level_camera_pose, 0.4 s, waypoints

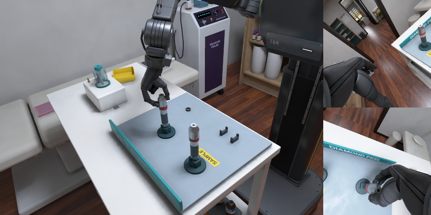R -40 388 589, 42 91 2, -90 42 -6, 24, tips 13 22 104, 20 58 105, 6 60 105, -8 34 48, -18 34 44. L 294 296 305, 0 100 0, 82 0 57, 81, tips 13 10 103, 18 -89 104, 3 -89 105, -11 -90 102, -24 -88 86. Base. Camera 540, -6 58 82, 99 10 0
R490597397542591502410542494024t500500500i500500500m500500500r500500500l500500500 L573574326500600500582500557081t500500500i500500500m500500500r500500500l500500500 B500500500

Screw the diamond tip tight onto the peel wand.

R490597398522591465451542577009t504518495i499492498m500490497r500501499
